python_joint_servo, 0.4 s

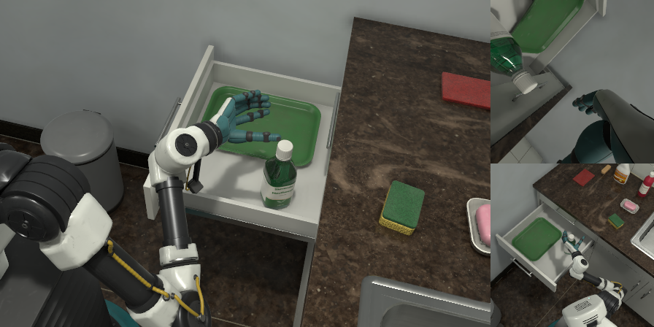R joints -2 36 133 -29 -65 -45, 446 -448 947, 37 -93 2, 89 35 -28, 96, tips 15 -12 123, 21 106 124, 4 106 125, -13 107 122, -28 104 102. Torso joints 223. Camera -295 -517 1710, 63 10 -77, 23 -97 7
arm.servo_j([-0.043, 0.624, 2.318, -0.503, -1.143, -0.781])
arm.gripper.move(0.096)
arm.move_thumb(0.015, -0.012, 0.123)
arm.move_index(0.021, 0.106, 0.124)
arm.move_middle(0.004, 0.106, 0.125)
arm.move_ring(-0.013, 0.107, 0.122)
arm.move_little(-0.028, 0.104, 0.102)
torso.move(0.223)

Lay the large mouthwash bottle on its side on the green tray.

arm.servo_j([-0.015, 0.540, 2.284, -0.614, -1.099, -0.625])
